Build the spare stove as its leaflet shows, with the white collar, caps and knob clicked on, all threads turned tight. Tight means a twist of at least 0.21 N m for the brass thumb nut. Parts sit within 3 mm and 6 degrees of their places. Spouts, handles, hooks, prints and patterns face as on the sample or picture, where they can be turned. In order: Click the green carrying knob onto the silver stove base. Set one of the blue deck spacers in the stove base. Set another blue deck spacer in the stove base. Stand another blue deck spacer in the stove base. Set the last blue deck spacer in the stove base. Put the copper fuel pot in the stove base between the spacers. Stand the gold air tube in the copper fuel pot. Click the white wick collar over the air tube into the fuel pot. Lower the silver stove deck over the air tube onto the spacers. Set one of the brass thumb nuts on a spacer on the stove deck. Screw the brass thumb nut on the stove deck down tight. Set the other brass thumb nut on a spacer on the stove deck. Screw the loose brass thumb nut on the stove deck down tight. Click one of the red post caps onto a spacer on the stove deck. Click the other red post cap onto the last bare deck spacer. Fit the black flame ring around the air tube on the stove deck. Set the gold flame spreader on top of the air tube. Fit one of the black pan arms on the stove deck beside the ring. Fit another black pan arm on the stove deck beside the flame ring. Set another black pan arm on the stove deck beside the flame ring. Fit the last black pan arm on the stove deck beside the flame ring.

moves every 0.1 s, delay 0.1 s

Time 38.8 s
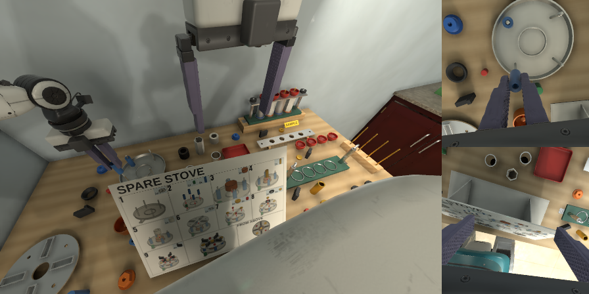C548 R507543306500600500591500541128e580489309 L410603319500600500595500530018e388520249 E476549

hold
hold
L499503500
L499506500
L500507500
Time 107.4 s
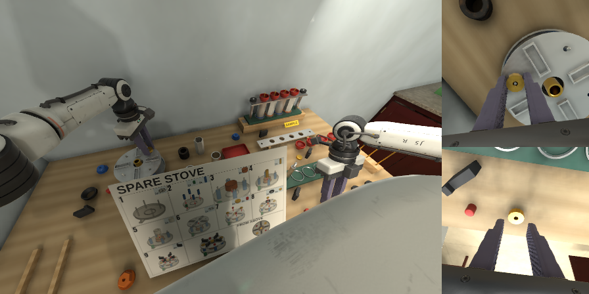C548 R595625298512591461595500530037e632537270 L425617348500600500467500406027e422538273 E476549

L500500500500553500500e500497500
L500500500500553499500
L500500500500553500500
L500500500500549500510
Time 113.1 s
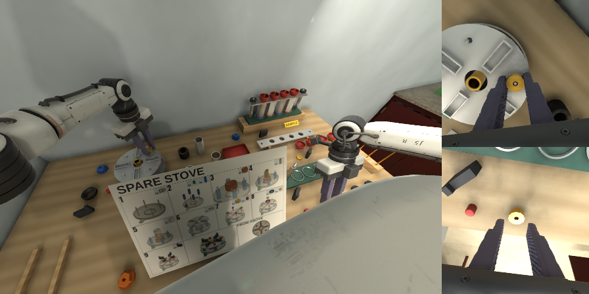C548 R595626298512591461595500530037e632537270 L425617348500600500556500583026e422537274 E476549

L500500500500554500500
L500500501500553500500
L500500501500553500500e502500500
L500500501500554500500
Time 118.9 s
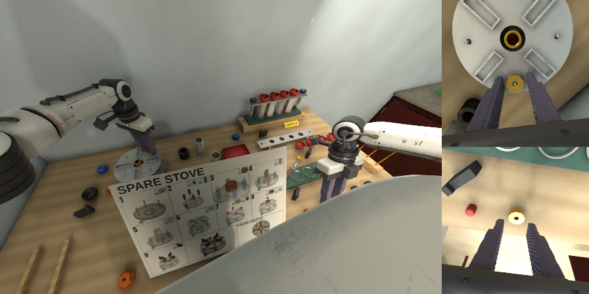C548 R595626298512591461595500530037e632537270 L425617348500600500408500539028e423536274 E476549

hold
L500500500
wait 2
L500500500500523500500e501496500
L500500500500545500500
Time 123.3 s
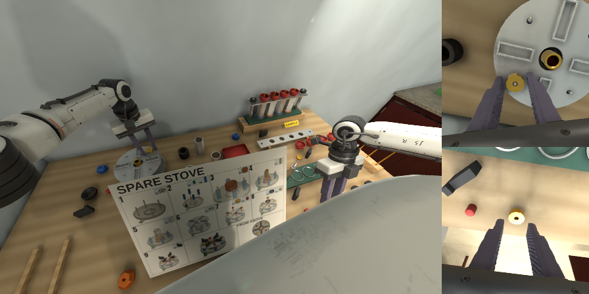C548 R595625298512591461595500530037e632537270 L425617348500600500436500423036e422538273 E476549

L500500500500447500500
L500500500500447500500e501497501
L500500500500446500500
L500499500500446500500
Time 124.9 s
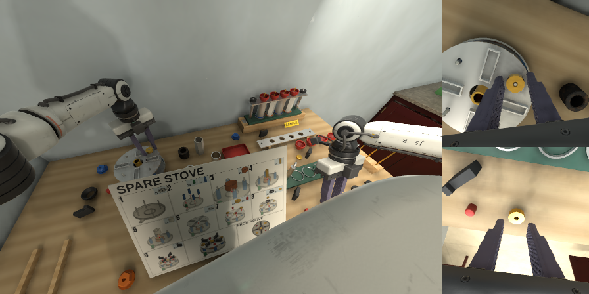C548 R595626298512591461595500530037e632537270 L425617348500600500554500584036e423537274 E476549

L501500500500446500500
L500501499499446499500
L500500500500447500500
L500500500500447500500e499497500
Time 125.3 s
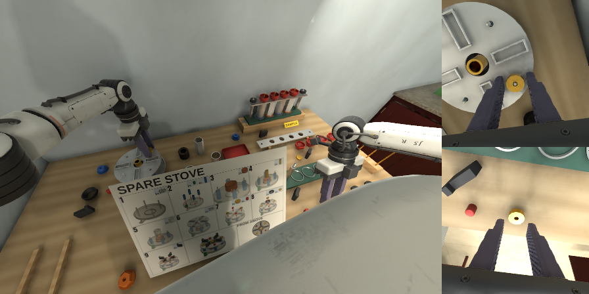C548 R595626298512591461595500530037e632537270 L425618348500600500475500597036e423537274 E476549

L500499500500447500500
L500499500500447500500
L500499500500450500464
L499500500500467500500
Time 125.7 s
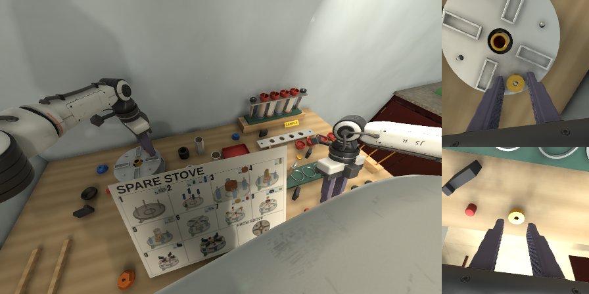C548 R595625298512591461595500530037e632537270 L425617348500600500414500550036e423536274 E476549

L500501500500486500500
L500500500500496500500
L500500500
hold
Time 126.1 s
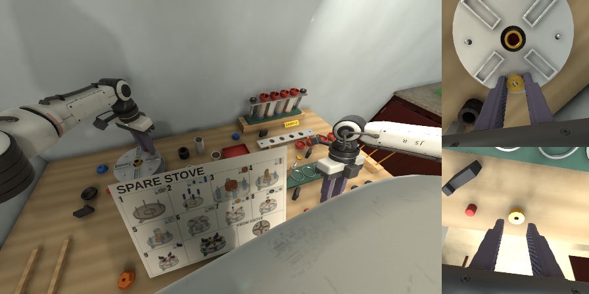C548 R595625298512591461595500530037e632537270 L425617348500600500408500539026e423536274 E476549

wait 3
L500500500500523500500e501497500
L500500500500545500500
L500500500500553500500
L500500500500553500500
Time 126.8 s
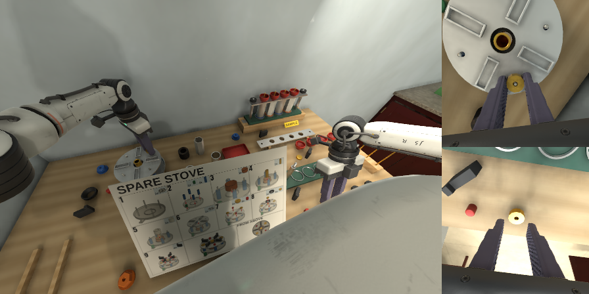C548 R595626298512591461595500530037e632537270 L425617348500600500433500574026e423536274 E476549

L500500500500553500500
L500500500500554500500e500500500
L500500500500554500500
L500500500500553500500
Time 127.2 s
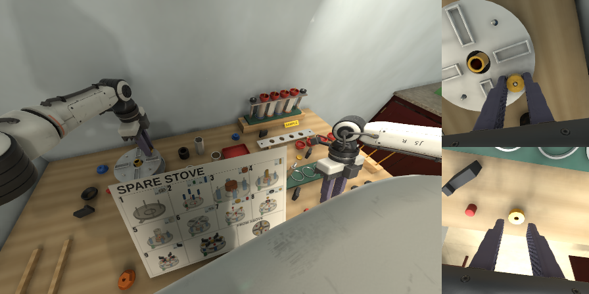C548 R595626298512591461595500530037e632537270 L425617348500600500509500600026e423537274 E476549

L500500500500553500500
L500500500500554500500e499498499
L500500500500554500500
L500500500500553500500
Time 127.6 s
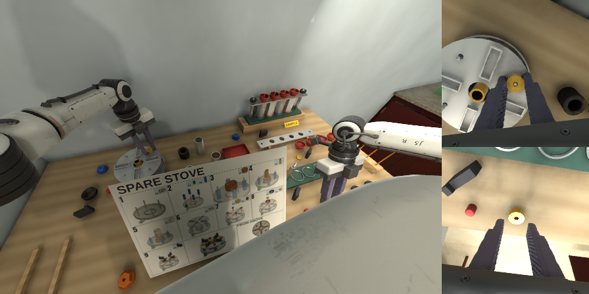C548 R595626298512591461595500530037e632537270 L425617348500600500579500562026e423537274 E476549

L500500500500553500500
L500500500500554500500
L500500500500554500500e499499499
L500500500500553500500
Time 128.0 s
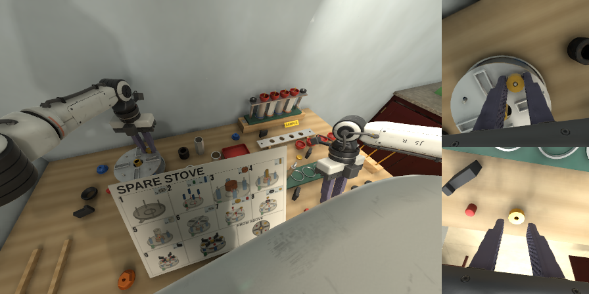C548 R595625298512591461595500530037e632537270 L425617348500600500599500485026e422537274 E476549

L500500500500553500500
L500500500500554500500
L500500500500554500500
L500500500500553500500e500498500
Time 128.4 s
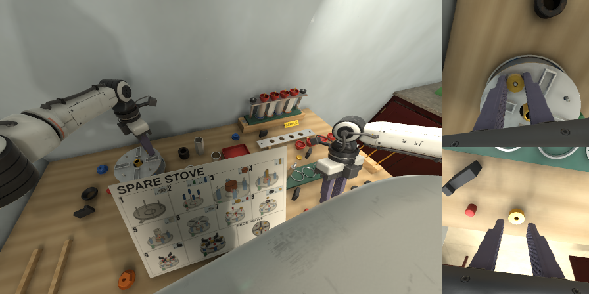C548 R595626298512591461595500530037e632537270 L425617348500600500556500417026e422538273 E476549

L500500500500553500500
L500500500500554500500
L500500500500554500500
L500500500500553500500
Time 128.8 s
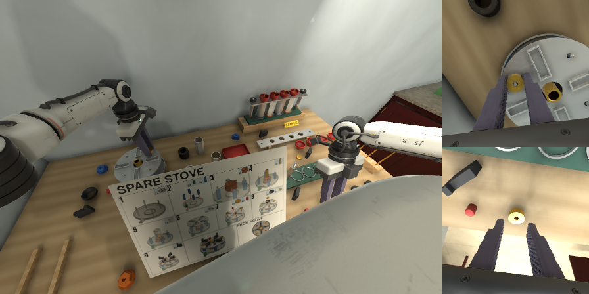C548 R595626298512591461595500530037e632537270 L425617348500600500478500402026e422538273 E476549

L500500500500553500500e502500502
L500500500500554500500
L500500500500554500500
L500500500500550500510
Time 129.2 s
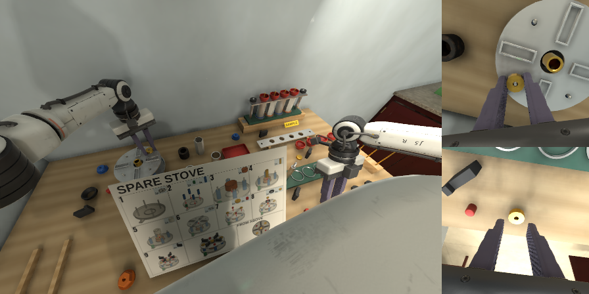C548 R595626298512591461595500530037e632537270 L425617348500600500414500449026e422539273 E476549

L500500500500532500500
L500500500500514500500
hold
hold
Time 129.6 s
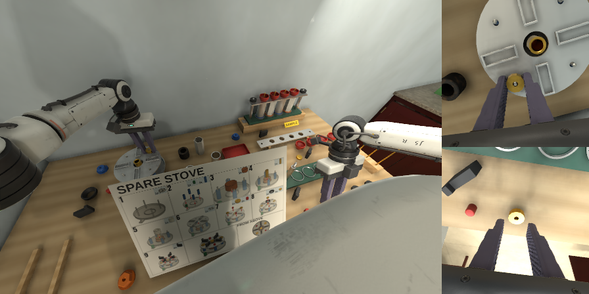C548 R595625298512591461595500530037e632537270 L425617348500600500401500488026e422539273 E476549

hold
hold
hold
hold
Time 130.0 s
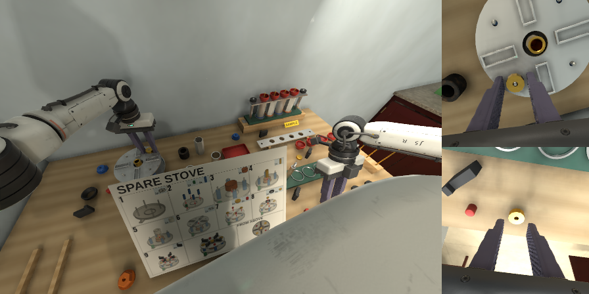C548 R595626298512591461595500530037e632537270 L425617348500600500401500487036e422539273 E476549

L500500500500478500500e500496500
L500500500500455500500
L500500501500448500500
L500501500500448500500
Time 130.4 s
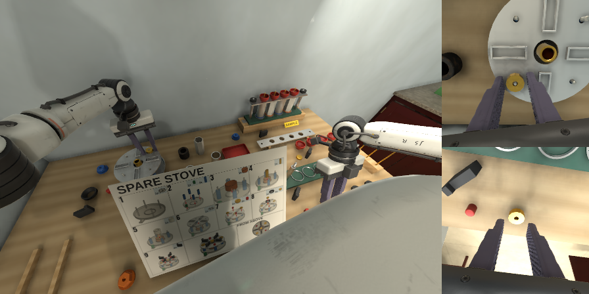C548 R595626298512591461595500530037e632537270 L425617348500600500421500439036e422539274 E476549

L500500500500447500500
L500500500500447500500e500497500
L500500500500447500500
L500500500500448500500
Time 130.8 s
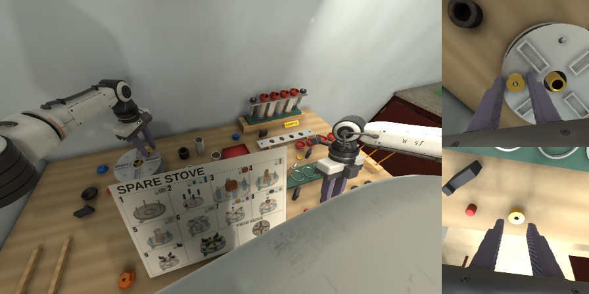C548 R595626298512591461595500530037e632537270 L425617348500600500490500401036e422538273 E476549

L500500499500448500500
L500500499499447500500
L500500500500447500500e502496501
L500500500500447500500
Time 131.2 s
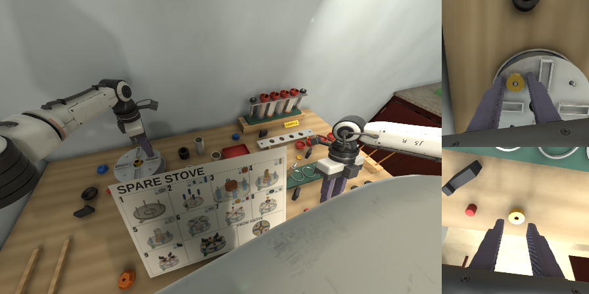C548 R595626298512591461595500530037e632537270 L426618348500600500565500424036e422538273 E476549

L499499500500447500500
L500500500500448499500
L501500500500448499500
L500500500500447500500
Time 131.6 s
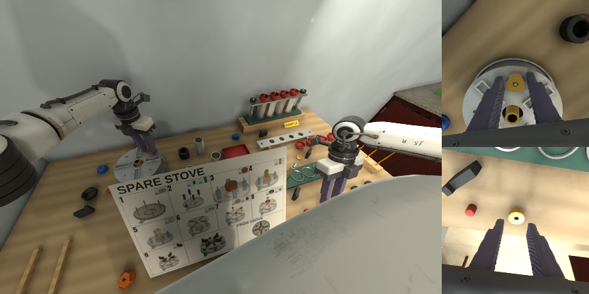C548 R595626298512591461595500530037e632537270 L425617348500600500600500494036e422538273 E476549

L500500500500447500500e501497502
L500500500500451500464
L500499500500468500500
L500500499500486500500
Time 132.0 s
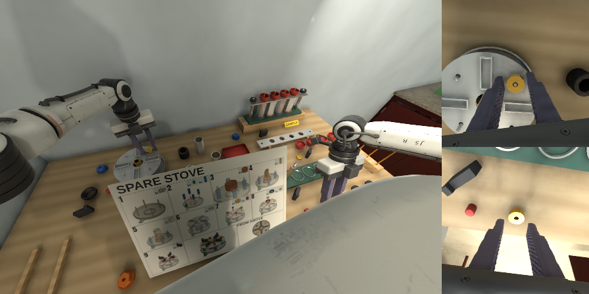C548 R595625298512591461595500530037e632537270 L425617348500600500582500557036e422537274 E476549

hold
hold
hold
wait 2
L500500500500522500500
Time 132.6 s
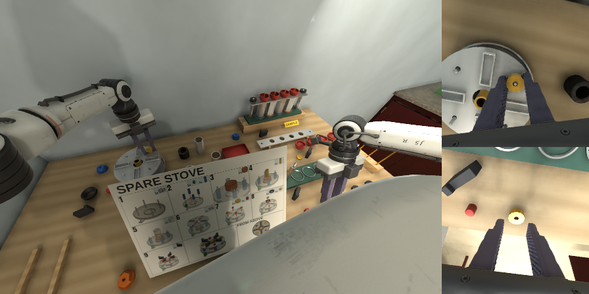C548 R595625298512591461595500530037e632537270 L425617348500600500580500560026e422536273 E476549

L500500500500545500500
L500500500500553500500
L500500500500553500500e503500502
Re500499500 L500500500500553500500
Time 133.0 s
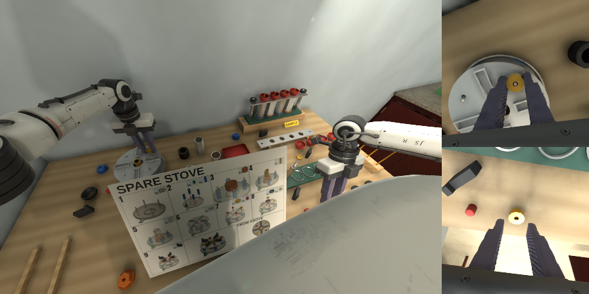C549 R595626298512591461595500530037e632537271 L425618348500600500600500490026e422538273 E476549

L500500500500553500500
L500500500500553500500e501499501
R500500500 L500500500500553500500
R500504500 L500500500500553500500
